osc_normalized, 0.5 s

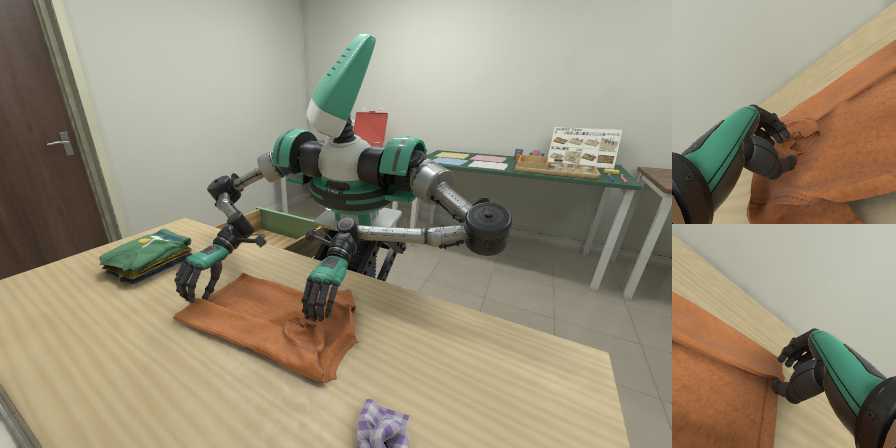R 580 -134 814, 45 2 -89, 89 4 45, 28, tips 15 25 124, 21 69 125, 4 68 125, -12 69 121, -28 71 109. L 474 157 817, 39 6 -92, -91 -13 -40, 29, tips 15 -25 124, 21 -69 125, 4 -69 125, -13 -69 121, -27 -71 110. Base. Camera 949 519 1286, -78 -50 -38, -53 84 -1

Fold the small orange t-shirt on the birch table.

[-0.176, 0.003, 0.155, 0.005, 0.232, -0.038, 0.37, 0.000, 0.000, 0.000, 0.000, 0.000, 0.000, 0.000, 0.000, 0.000, 0.000, 0.000, 0.000, 0.000, 0.000, 0.000, -0.071, -0.015, 0.131, -0.023, 0.127, 0.027, 0.37, 0.000, 0.000, 0.000, 0.000, 0.000, 0.000, 0.000, 0.000, 0.000, 0.000, 0.000, 0.000, 0.000, 0.000, 0.000, 0.000, 0.000, 0.000]
